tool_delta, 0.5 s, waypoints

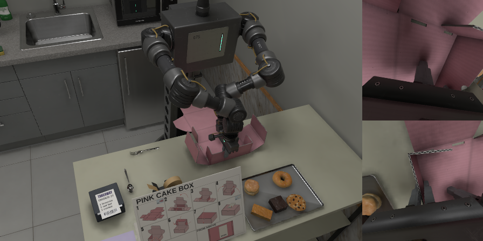R 266 1139 900, 0 100 1, -38 -1 93, 9. L 289 1178 999, 17 90 -39, 35 -43 -83, 0. Base. Camera 1194, 3 71 70, 100 -5 0

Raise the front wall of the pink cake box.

R500496513499500499491 L500499510501500500505 B500500500
